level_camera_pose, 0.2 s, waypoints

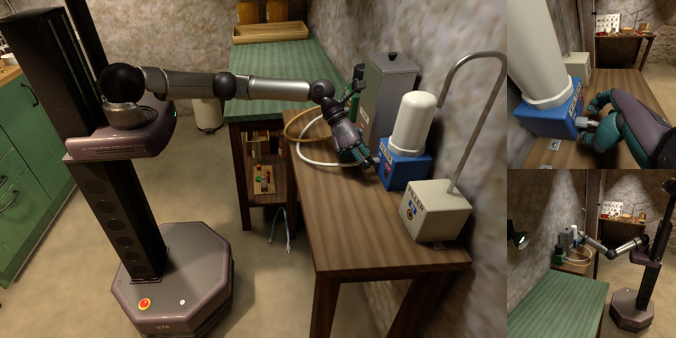R 298 542 707, 62 78 -10, -16 0 -99, 43, tips 16 18 124, 24 75 125, 6 76 125, -10 40 64, -22 40 57. Base. Camera 1402, -4 62 78, 100 7 0
R575636427562578490484500401043t500500500i500500500m500500500r500500500l500500500 B500500500

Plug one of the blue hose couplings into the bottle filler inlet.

R566627428562578490484500401041i500499500m500499500r500500501l500500501
